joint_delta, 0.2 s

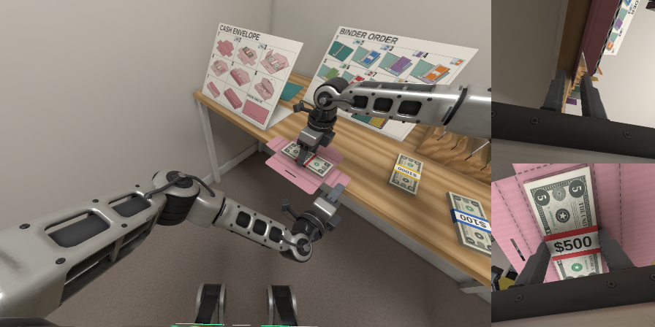R joints 88 37 -102 84 -90 77 2, 504 -189 799, 0 0 -100, 72 -70 0, 65. L joints 56 -12 -120 76 -44 -63 -151, 386 -254 780, 71 -70 0, 0 0 100, 22. Torso joints 329. Base. Camera 118 2 1200, 66 1 -75, 2 -100 0

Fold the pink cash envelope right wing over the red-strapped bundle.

R494496499496496494501491 L500500500499500501501500 B500500500
